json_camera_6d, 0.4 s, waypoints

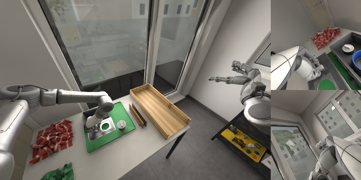R 394 -85 429, -29 -47 83, 87 -50 3, 104, tips 9 -10 133, 25 112 135, 7 113 135, -11 113 131. L -269 266 654, 1 77 64, 88 -31 37, 9, tips 16 -36 134, 26 -61 136, 6 -61 135, -11 -44 63. Base. Camera 720, 0 -77 -64
{"right": {"position": [0.394, -0.085, 0.429], "rotation": [-0.404, -0.731, -0.550, 0.866, -0.499, 0.026], "gripper": 0.104, "thumb": [0.009, -0.010, 0.133], "index": [0.025, 0.112, 0.135], "middle": [0.007, 0.113, 0.135], "ring": [-0.011, 0.113, 0.131]}, "left": {"position": [-0.269, 0.266, 0.654], "rotation": [-0.481, -0.556, 0.678, 0.877, -0.312, 0.366], "gripper": 0.009, "thumb": [0.016, -0.036, 0.134], "index": [0.026, -0.061, 0.136], "middle": [0.006, -0.061, 0.135], "ring": [-0.011, -0.044, 0.063]}, "base": [0.000, 0.000, 0.000]}

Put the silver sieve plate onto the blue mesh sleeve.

{"right": {"position": [0.394, -0.085, 0.429], "rotation": [-0.405, -0.731, -0.550, 0.866, -0.499, 0.026], "gripper": 0.104, "thumb": [0.009, -0.010, 0.133], "index": [0.025, 0.112, 0.135], "middle": [0.007, 0.113, 0.135], "ring": [-0.011, 0.113, 0.131]}, "left": {"position": [-0.315, 0.199, 0.695], "rotation": [-0.458, -0.561, 0.689, 0.889, -0.291, 0.354], "gripper": 0.000, "thumb": [0.018, -0.057, 0.126], "index": [0.024, -0.051, 0.132], "middle": [0.006, -0.052, 0.131], "ring": [-0.011, -0.046, 0.061]}, "base": [0.000, 0.000, 0.000]}
